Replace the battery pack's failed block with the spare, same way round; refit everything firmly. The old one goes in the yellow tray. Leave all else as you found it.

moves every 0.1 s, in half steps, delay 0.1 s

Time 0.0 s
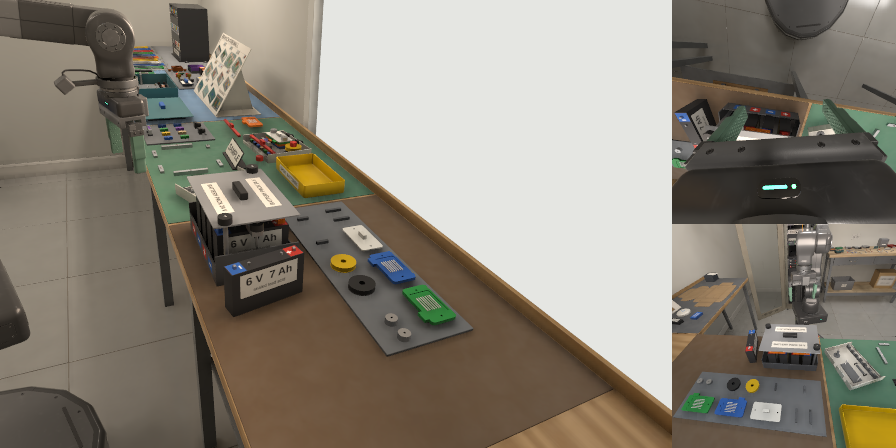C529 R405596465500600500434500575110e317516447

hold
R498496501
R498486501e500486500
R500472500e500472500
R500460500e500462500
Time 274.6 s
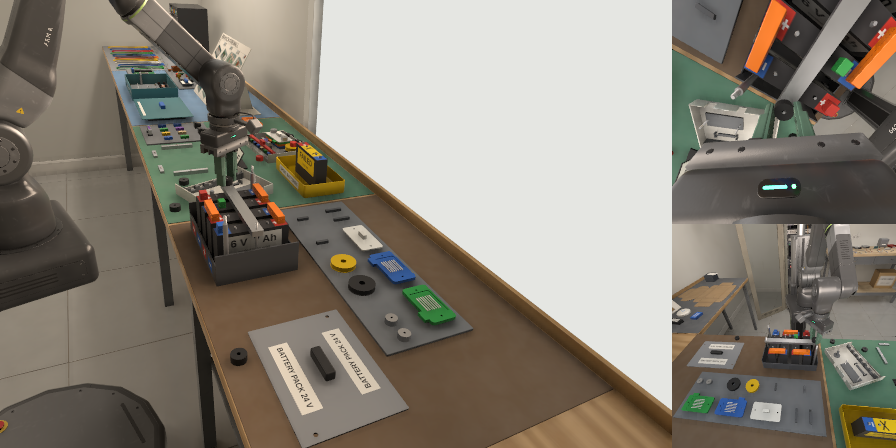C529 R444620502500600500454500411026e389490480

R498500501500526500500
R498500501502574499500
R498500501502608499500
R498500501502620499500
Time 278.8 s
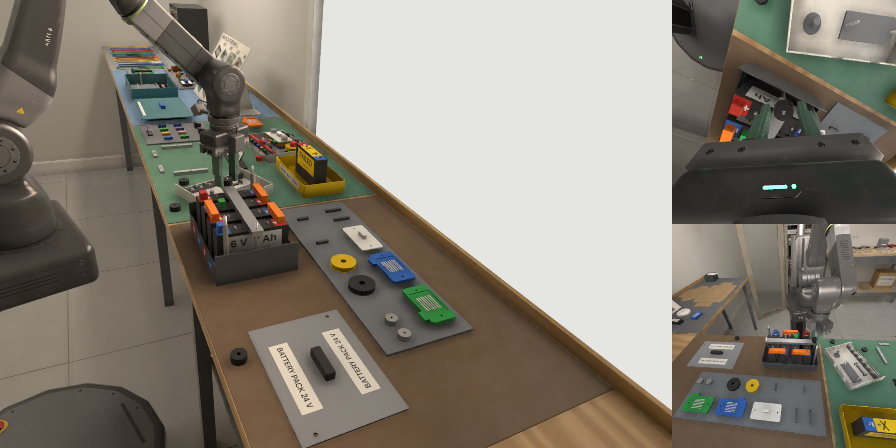C529 R444620502500600500542500591037e389490480

R497500499500378500500
R497498499500378500500
R497498499500380500500
R497498499500380500500
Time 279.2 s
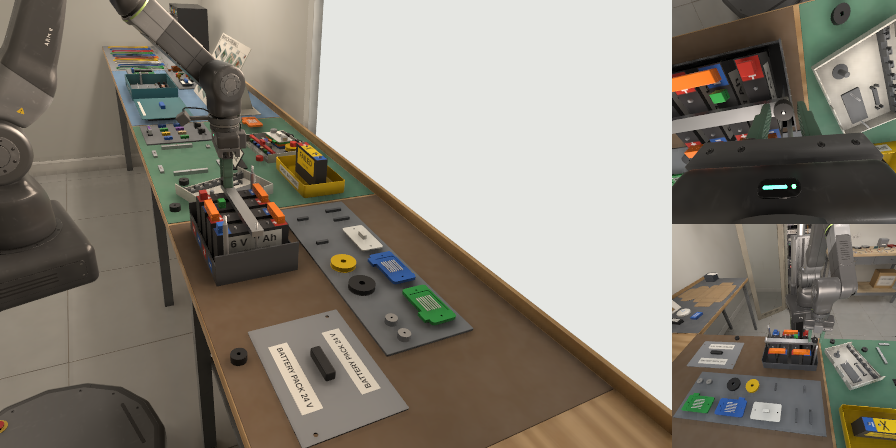C529 R444620502500600500455500590037e389490480

R497500499500380500500
R500500500500380500500
R500498500500380500500
R499498498499380498500
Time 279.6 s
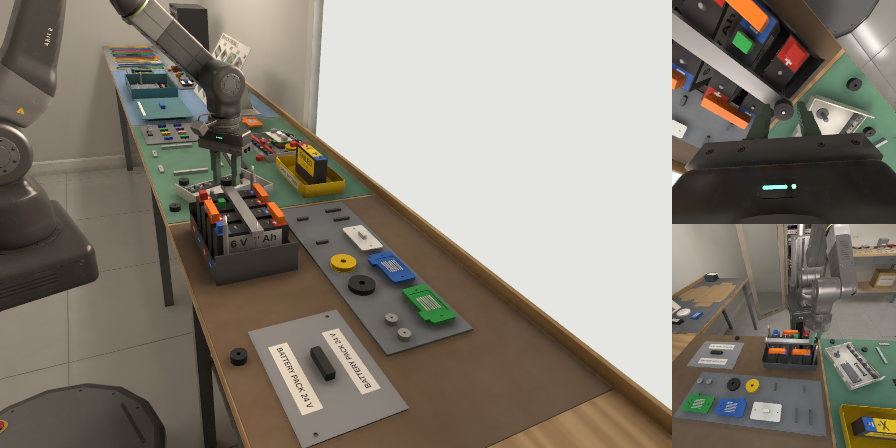C529 R444621502500600500402500522037e390490481

R497498499499380498500
R497500499500380500500
R497498499500380500500
R499498498500406500463
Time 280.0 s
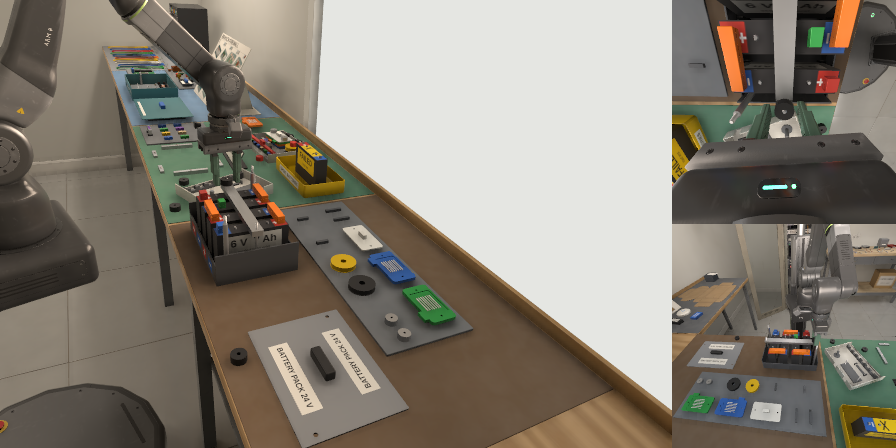C529 R444620502500600500421500438037e389490481

R497498499500452500500
hold
hold
hold
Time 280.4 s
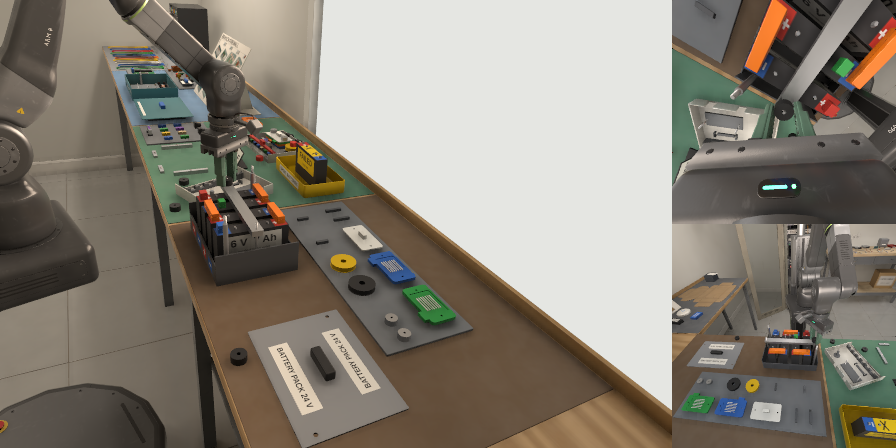C529 R444620502500600500455500411027e389490480

hold
R500500500500528500500
R500500500500574500500
R500500500502608499500
R500500500502620499500
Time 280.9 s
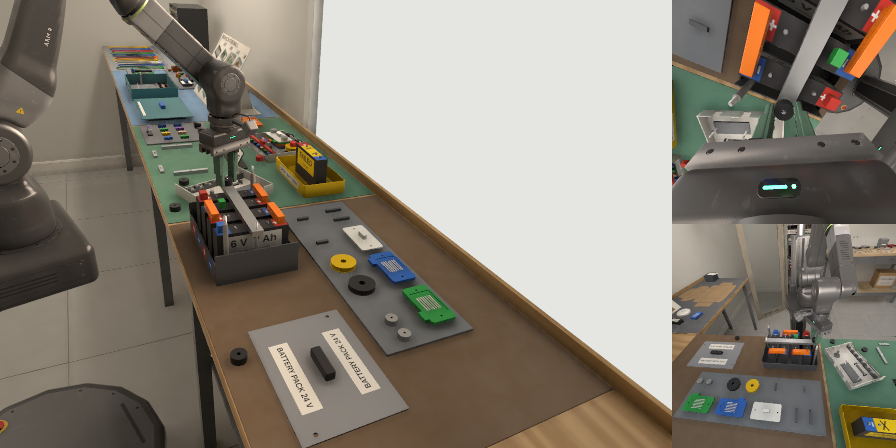C529 R444620502500600500434500425027e390490480

R500500500500620500500
R498500501500620500500
R498500501499620498500
R498500501499620498500
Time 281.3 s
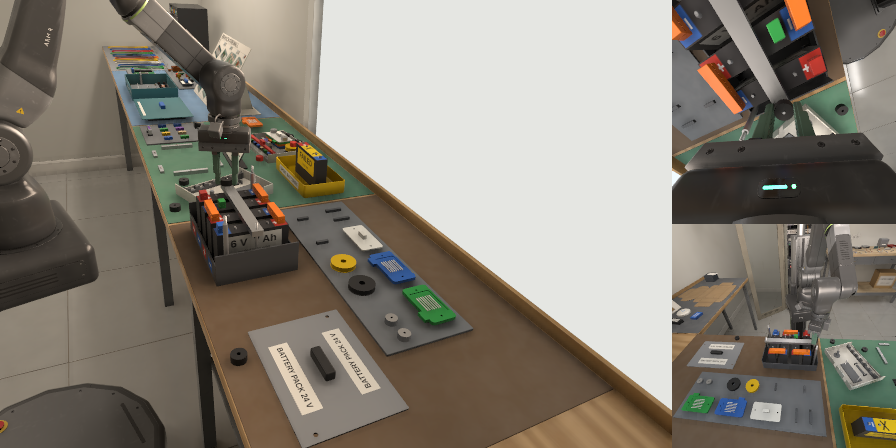C529 R444620502500600500400500503027e390490480

R498500501500620500500
R498500501500622500500
R498500501499622498500
R498500501499620498500
